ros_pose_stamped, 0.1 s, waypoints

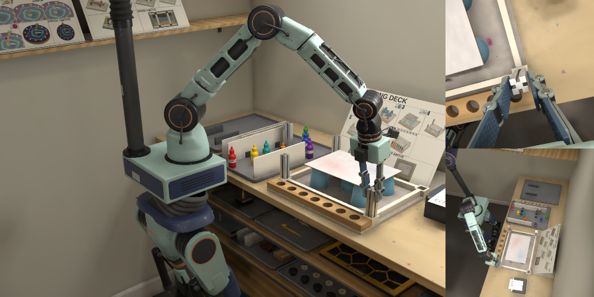R 388 -427 973, 18 0 -98, 2 -100 0, 29. Base. Camera -726 -1227 1647, 55 75 -37, 80 -60 -4
pose: {position: {x: 0.3880, y: -0.4272, z: 0.9727}, orientation: {x: 0.996, y: 0.008, z: 0.090, w: 0.001}}
gripper: {position: 0.0293}
base: {forward: 0.0000, left: 0.0000, turn_left: 0.000}

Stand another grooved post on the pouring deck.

pose: {position: {x: 0.3879, y: -0.4272, z: 0.9727}, orientation: {x: 0.996, y: 0.011, z: 0.090, w: -0.002}}
gripper: {position: 0.0355}
base: {forward: 0.0000, left: -0.0004, turn_left: 0.000}
